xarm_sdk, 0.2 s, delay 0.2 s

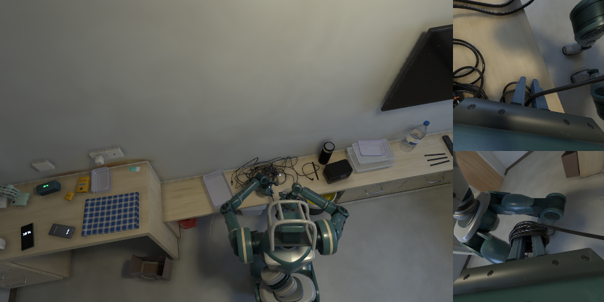R 263 -36 121, -65 56 -51, 76 48 -44, 14. L 458 -17 19, -20 -37 -91, -87 49 -1, 13. Base. Camera -318 226 1998, 51 2 -86, -8 -99 -7
right.set_servo_cartesian([262.9, -36.2, 121.3, -139.5, -47.7, 90.1])
right.set_gripper_position(107)
left.set_servo_cartesian([458.4, -17.3, 19.2, -179.6, -24.7, -119.4])
left.set_gripper_position(98)
base.move(0.0, 0.0, 0.0)

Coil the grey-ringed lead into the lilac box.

right.set_servo_cartesian([326.7, 40.4, 218.1, -125.9, -78.4, 54.8])
right.set_gripper_position(2)
left.set_servo_cartesian([463.1, -13.4, 16.5, -180.0, -42.1, -116.5])
left.set_gripper_position(87)
base.move(-0.1, 0.2, 0.0)
